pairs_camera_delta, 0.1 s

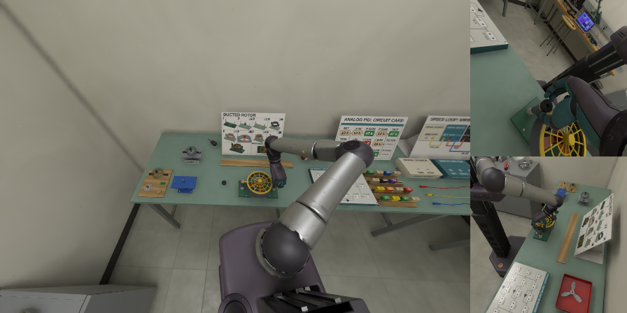R 239 139 887, -1 61 79, 36 74 -57, 34, tips 15 22 124, 23 71 125, 6 71 125, -10 40 65, -21 39 58. Base. Head -10 52. Camera 902, 0 -61 -79

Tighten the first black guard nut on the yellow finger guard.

position x=-1 y=-1 z=-1 rotation rx=-0.1 ry=-24.5 rz=-32.2 grip=+1 thumb thumb_x=+0 thumb_y=+0 thumb_z=+0 index index_x=+0 index_y=+1 index_z=+0 middle middle_x=+0 middle_y=+0 middle_z=+0 ring ring_x=+0 ring_y=+0 ring_z=+1 little little_x=+0 little_y=+0 little_z=+2 | base forward=+0 left=+0 turn_left=+0.0 | head pan=+0.1 tilt=-0.1
